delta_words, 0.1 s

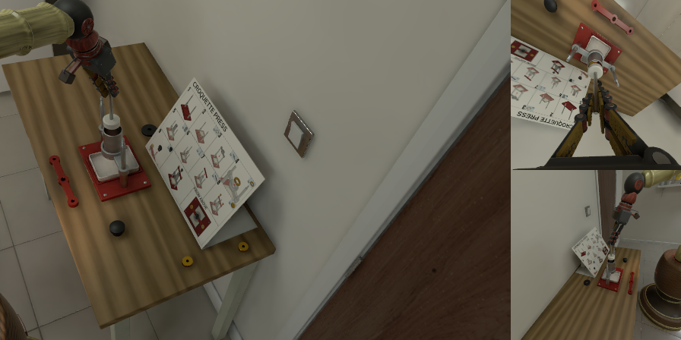R -211 836 913, 17 93 33, -89 0 46, 9. Base. Camera 1944, 16 75 64, 98 -20 0

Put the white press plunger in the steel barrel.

R right 1 down 8 away 2 tipaway 0 close 2 B500500500
